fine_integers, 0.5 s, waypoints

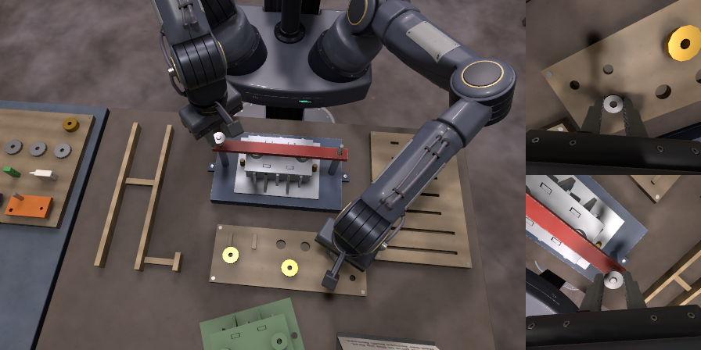R 397 -129 148, 0 0 -100, 71 -71 0, 26. L 594 146 13, 0 0 -100, -50 -87 0, 27. Base. Camera 765 11 801, -40 -5 -91, -10 100 -2
39715,-12858,14811,-28998,-12038,-57,2642,59375,14635,1268,30354,-8069,-46,2661,0,0,0

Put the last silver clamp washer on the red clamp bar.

39707,-12812,12406,-28998,-12038,-56,24,59376,14637,1272,30355,-8069,-45,0,5,11,2
